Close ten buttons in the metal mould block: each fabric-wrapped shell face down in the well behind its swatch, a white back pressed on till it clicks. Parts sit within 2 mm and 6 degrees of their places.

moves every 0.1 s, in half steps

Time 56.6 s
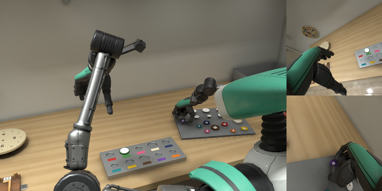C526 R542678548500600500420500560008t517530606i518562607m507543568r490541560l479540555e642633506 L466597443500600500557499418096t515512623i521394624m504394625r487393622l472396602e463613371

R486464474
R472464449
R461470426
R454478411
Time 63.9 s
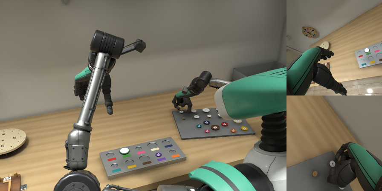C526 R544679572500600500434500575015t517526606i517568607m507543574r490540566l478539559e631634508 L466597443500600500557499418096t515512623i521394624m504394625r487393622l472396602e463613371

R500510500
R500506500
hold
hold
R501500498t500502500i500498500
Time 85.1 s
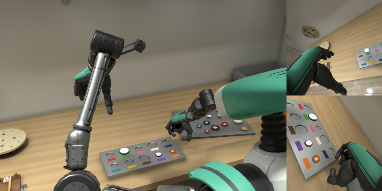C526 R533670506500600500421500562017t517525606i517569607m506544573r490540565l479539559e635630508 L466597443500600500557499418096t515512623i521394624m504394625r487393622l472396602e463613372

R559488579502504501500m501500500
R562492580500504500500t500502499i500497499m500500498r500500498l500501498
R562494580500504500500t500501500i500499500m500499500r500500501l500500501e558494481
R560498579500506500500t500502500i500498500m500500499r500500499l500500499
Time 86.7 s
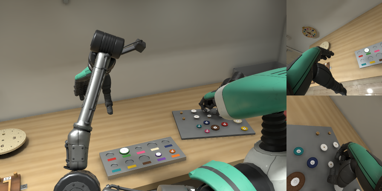C526 R574676561500600500429500571015t517526606i517568608m506543574r490540566l478539559e663632498 L466597443500600500557499418096t515512623i521394624m504394625r487393622l472396602e463613371

hold
R501500498
hold
hold
R499502497
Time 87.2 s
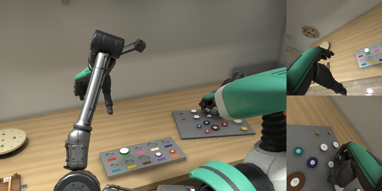C526 R575677561500600500430499571015t517526606i517568608m506543574r490540566l478539559e663632498 L466597443500600500557499418096t515512623i521394624m504394625r487393622l472396602e463613371

R499504497
R499510497
R500514500
R500514500
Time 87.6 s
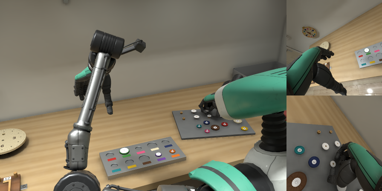C526 R574679560500600500430500571015t517526606i517568608m506543574r490540566l478539559e663633498 L466597443500600500557499418096t515512623i521394624m504394625r487393622l472396602e463613371

R500510500
hold
R500502500
Rt500503500i500497500
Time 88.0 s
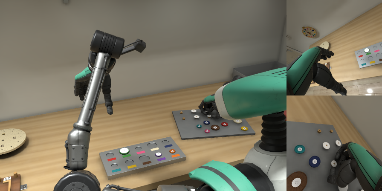C526 R574680560500600500430499571015t517526606i517568608m506543574r490540566l478539559e663633498 L466597443500600500557499418096t515512623i521394624m504394625r487393622l472396602e463613371

Rt500505500i500495500
Ri500495500
Ri501495500
Ri501495500
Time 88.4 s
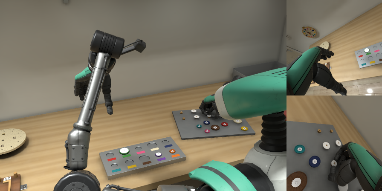C526 R574680560500600500430499571007t517531606i518562608m506543574r490540566l478539559e663633498 L466597443500600500557499418096t515512623i521394624m504394625r487393622l472396602e463613371

Rt501501500i501495500
Rt501498500i500499500
Rt500501499i500498498m500500499r500500499l501500499
R501500498m500500497r500500497l501500497
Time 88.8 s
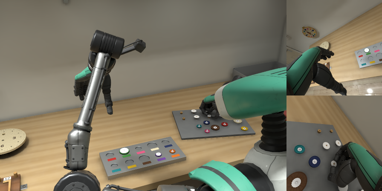C526 R574680560500600500430499571007t518530606i518560608m506543574r490540566l479539559e663633498 L466597443500600500557499418096t515512623i521394624m504394625r487393622l472396602e463613371

Rt500503499i500496498
Rm500500497r500500497l500500498
Rm500500497r500500497l500500498
Rm500500497
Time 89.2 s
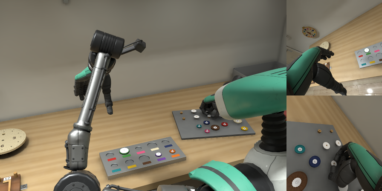C526 R574680560500600500430499571005t517532606i518560608m506543569r490540561l479540555e663633498 L466597443500600500557499418096t515512623i521394624m504394625r487393622l472396602e463613371

Rm500500497r500501498l500501498
R500494500
R500486500
R500480500
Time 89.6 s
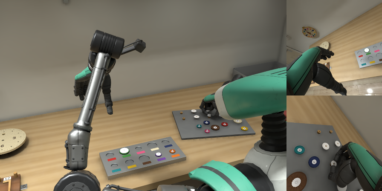C526 R574679560500600500430500571005t518532606i518560608m506543567r490541560l478540554e663633498 L466597443500600499557499418096t515512623i521394624m504394625r487393622l472396602e463613371

R499476497
R491472488e497486503
R482470474500498500500
R467472456500496500500
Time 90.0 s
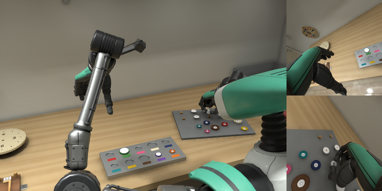C526 R572673556499600500429499570005t518532606i518560608m506543567r490541560l478540554e663631498 L466597443500600499557499418096t515512623i521394624m504394625r487393622l472396602e463613372

R454478439500496500500
R445484429498496499500
R439488422498494499500
R438490420500494500500
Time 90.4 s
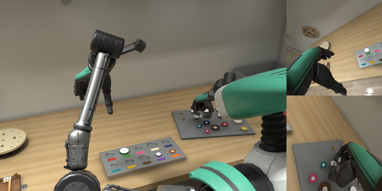C526 R560670541500600500427500568005t518532606i518560608m506543567r490541560l478540554e660630500 L466597443500600500557499418096t515512623i521394624m504394625r487393622l472396602e463613372

R438494420500494500500
R440496420
R440498421498496499500e457492518
R440500421498494499500
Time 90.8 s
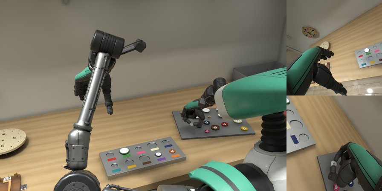C526 R546669524500600500424500565005t518532606i518560608m506543567r490541560l478540554e651629504 L466597443500600500557499418096t515512623i521394624m504394625r487393622l472396602e463613371

R440502421500494500500
R438506418500496500500
R440508421500496500500
R444512426500496500500
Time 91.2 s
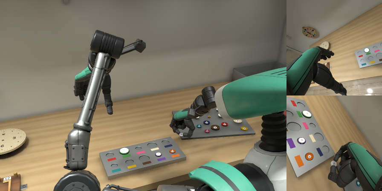C526 R533670506500600500422500563005t518532606i518560608m506543567r490541560l478540554e638629507 L466597443500600499557499418096t515512623i521394624m504394625r487393622l472396602e463613371

R449514435500496500500
R458514446500494500500
R468516459
R482516474500496500500
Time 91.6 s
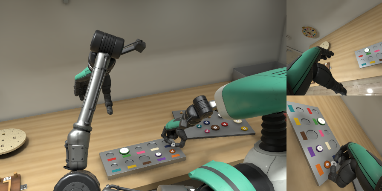C526 R526673496500600500420500561005t518532606i518560608m506543567r490541560l478540554e627630508 L466597443500600500557499418096t515512623i521394624m504394625r487393622l472396602e463613371

R492514486
R498508495
hold
hold
R502504501
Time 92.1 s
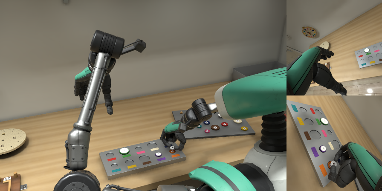C526 R525675495500600501420500560005t518532606i518560608m506543567r490541560l478540554e625631508 L466597443500600500557499418096t515512623i521394624m504394625r487393622l472396602e463613371

R502510501
R500512500
R499510502
R500508500
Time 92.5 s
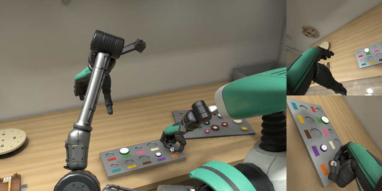C526 R525678495500600501420500560005t518532606i518560608m506543567r490541560l478540554e625632508 L466597443500600500557499418096t515512623i521394624m504394625r487393622l472396602e463613371

R500508500
hold
hold
hold
Ri500498499
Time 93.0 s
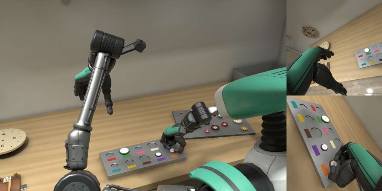C526 R525679495500600501420500560005t518532606i518560608m506543567r490541560l478540554e625633508 L466597443500600500557499418096t515512623i521394624m504394625r487393622l472396602e463613371

Rt501500500i500499500
Rt500499500i500501500
Rt500498500i500502500
Rt500497500i500503500
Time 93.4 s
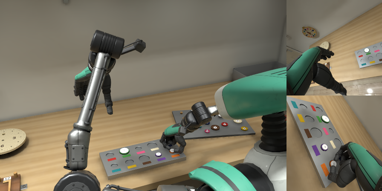C526 R525679495500600500420500560007t518531606i518561608m506543567r490541560l478540554e625633508 L466597443500600500557499418096t515512623i521394624m504394625r487393622l472396602e463613371

Ri500504500m500500501r500500501l500500501
Ri499503500m500500504r500500502l500500502
Rt499500500m500500505r500498503l500500503
R501498498t500502500i500498500m500500506r500499505l501499505
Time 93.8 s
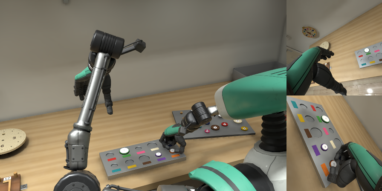C526 R525679495500600500420500560011t518528607i517565608m506543571r490540562l478540556e625633508 L466597443500600500557499418096t515512623i521394624m504394625r487393622l472396602e463613371

R503492499t500506498i501494498m500500502r500500503l501499502
R502490501t500505500i501496500m500500502r500501503l500499502e504490501
R500492500i501496500e502490501
Ri500498501
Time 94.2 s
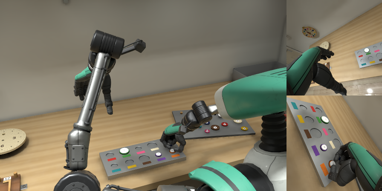C526 R525678495500600501420500560004t518533606i518560607m506543573r490540566l479539559e625632508 L466597443500600500557499418096t515512623i521394624m504394625r487393622l472396602e463613371

Rt500501500
R500504500t500500499i500499499
R500508500t501507496i502492496m500500498r500500498l501500499
R500514500t500501500i500499500m500501500r499500500l501500500
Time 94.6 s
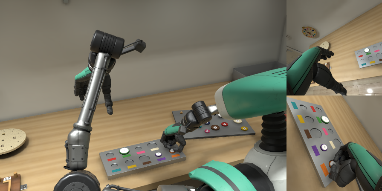C526 R525678495500600500420500560000t518536605i519556606m506543574r490541566l479539559e625632508 L466597443500600500557499418096t515512623i521394624m504394625r487393622l472396602e463613371

R501516498t500503499i500498499r500500499
R503518499t500498502i499505503m500500501r500500501l500500501
R502524501498500499500t500497503i499505504
R502528501t499496504i498505504
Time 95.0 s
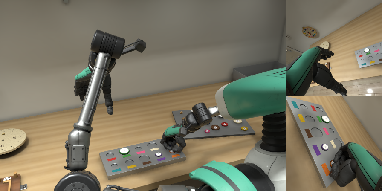C526 R524679495499600501420499559000t518538603i519555605m507544574r490540566l479539560e626633508 L467597442500600500557500418096t515512623i521394624m504394625r487393622l472396602e463613371

R502532501t500496505i498506505
R502534501t500495506i498507506
hold
Rt500494507i497508507
Rt500493507i497509507
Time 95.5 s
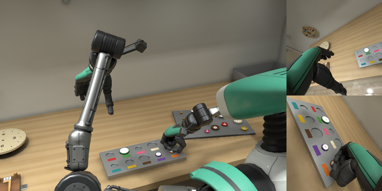C526 R524679494498600501420498559000t517539604i519555605m507543574r490540566l479539560e626633508 L467597442500600500557500418096t515512623i521394624m504394625r487393622l472396602e463613371

Rt500492508i497509508
Rt501492508i497510508
R504534501t501487507i497515507
R503526503t501485507i496516507
R503516503t501484507i496517507
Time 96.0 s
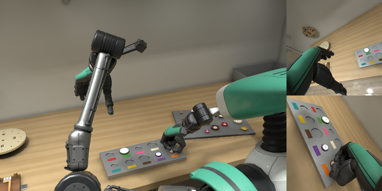C526 R524679494498600501420498559000t518536605i518559607m507543574r490540566l479539560e626633508 L467597442500600500557500418096t515512623i521394624m504394625r487393622l472396602e463613371

R504506501t501485507i497515507
R502496501t501485505i497513503
R502486501t500486499i497517500
R505478504t499487498i498515497
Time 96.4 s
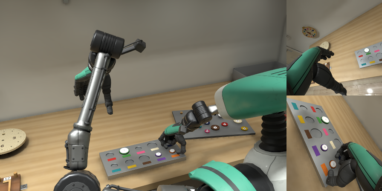C526 R525678494500600500420500559024t518520611i516575612m507543574r490540566l479539560e626632508 L466597443500600500557499418096t515512623i521394624m504394625r487393622l472396602e463613371

R517470512t499505495i500503500r500500499l500500499
R532470522t500520493i502484499m500500497r500500497l500500498
R552474538500502500500t499504498i502491497m499500500r500499500l501500500
R570480553500504500500t499498500i501498496m500500501r500500501l500500501
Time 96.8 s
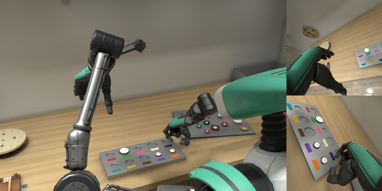C526 R529672498500600500420500560017t518526605i516574611m506543572r490540565l479539558e633629508 L466597443500600500557500418096t515512623i521394624m504394625r487393622l472396602e463613371

R582486562500504500500i500501498m500500502l500500501
R587490566500504500500t500504499i501491497m500500499r500500499l500500499
R589494566t501514496i503482493m500500497r500500497l501500497
R591498567500502500500t500499501i500501501m500500501r500500501l501500500
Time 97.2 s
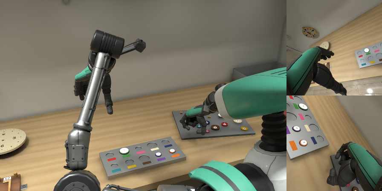C526 R549669514499600500422499562013t517527605i518565604m506543572r490540565l479539558e654629503 L466597443500600500557499418096t515512623i521394624m504394625r487393622l472396602e463613371

R591502567501504498500t500494502m500500502r500500501
R588504568501504498500l500500502
R588506568500504500500
R587510566500504500500
